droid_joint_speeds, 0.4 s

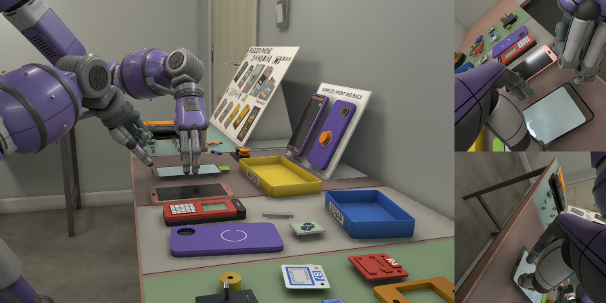R joints 12 24 -36 133 16 -64 -53, 334 -18 47, 57 -7 -82, 7 100 -4, 10, tips 15 29 125, 15 64 125, 6 44 74, -10 41 66. L joints 52 22 -46 93 66 -76 -49, 421 -3 30, 0 -1 -100, 4 100 -1, 80, tips 15 0 124, 24 -95 126, 6 -94 125, -10 -40 66. Torso joints 483. Base. Camera 262 -834 268, 28 93 -25, 96 -28 1

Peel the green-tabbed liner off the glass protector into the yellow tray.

[0.00, 0.00, 0.00, 0.00, 0.00, 0.00, 0.00, 0.89, 0.000, 0.000, 0.000, 0.000, 0.000, 0.000, 0.000, 0.000, 0.000, 0.000, 0.000, 0.000, -0.03, 0.02, 0.00, -0.01, 0.00, 0.02, -0.03, 0.16, 0.000, 0.000, 0.000, 0.000, 0.000, 0.000, 0.000, 0.000, 0.000, 0.000, 0.000, 0.000, 0.000, 0.000, 0.000, 0.000]
